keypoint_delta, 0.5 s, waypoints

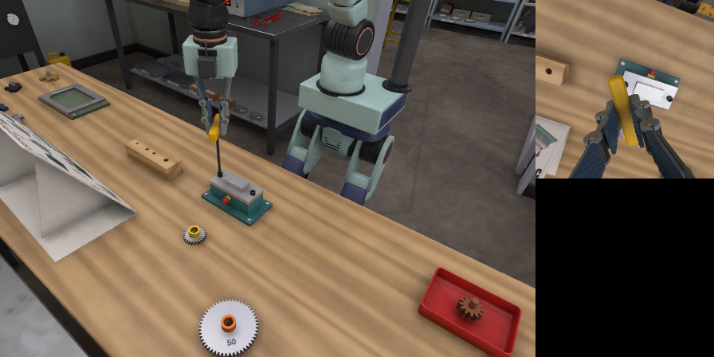R -103 395 671, 0 100 0, 100 0 -7, 17. Base. Camera 596, 2 63 78, 100 -3 0

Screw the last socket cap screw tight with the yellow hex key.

R499492500518499503483499494 B500500500
